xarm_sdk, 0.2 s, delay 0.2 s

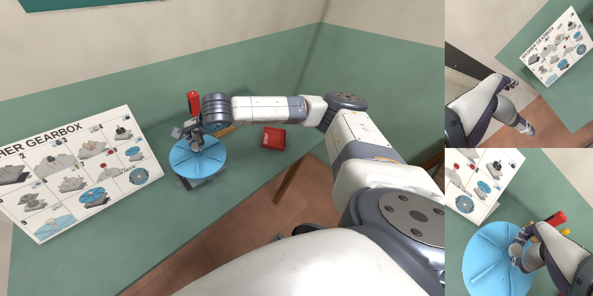R 517 -145 163, 1 0 -100, 98 18 1, 27, tips 15 24 124, 26 66 125, 7 66 125, -10 43 56, -22 42 51. L 330 464 387, 0 0 -100, -100 0 0, 96, tips 15 12 123, 21 -106 124, 4 -106 125, -13 -107 122, -28 -104 102. Base. Head -28 48. Camera 121 -38 595, 59 -31 -75, -47 -88 0
right.set_servo_cartesian([517.2, -145.2, 163.0, 179.6, -0.2, 100.4])
right.set_gripper_position(237)
right.move_thumb(14.6, 24.1, 124.3)
right.move_index(25.6, 65.8, 125.3)
right.move_middle(7.3, 66.0, 125.2)
right.move_ring(-9.9, 43.3, 55.7)
right.move_little(-21.8, 42.0, 51.1)
left.set_servo_cartesian([330.5, 463.8, 387.5, 179.9, 0.1, -90.0])
left.set_gripper_position(850)
left.move_thumb(15.0, 12.0, 123.1)
left.move_index(21.1, -105.7, 124.2)
left.move_middle(4.0, -106.2, 125.3)
left.move_ring(-12.6, -106.9, 121.5)
left.move_little(-28.2, -104.4, 102.2)
base.move(0.0, 0.0, 0.0)
head.move(-28.0, 48.1)

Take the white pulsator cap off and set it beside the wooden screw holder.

right.set_servo_cartesian([516.0, -144.5, 177.0, 179.8, -0.1, 100.5])
right.set_gripper_position(104)
right.move_thumb(19.2, 55.1, 113.3)
right.move_index(21.1, 49.8, 120.3)
right.move_middle(6.0, 52.0, 119.2)
right.move_ring(-10.0, 43.6, 55.5)
right.move_little(-21.8, 42.0, 50.1)
left.set_servo_cartesian([329.4, 464.3, 387.4, 180.0, 0.0, -90.0])
base.move(0.0, 0.1, 0.0)
head.move(-27.9, 48.1)
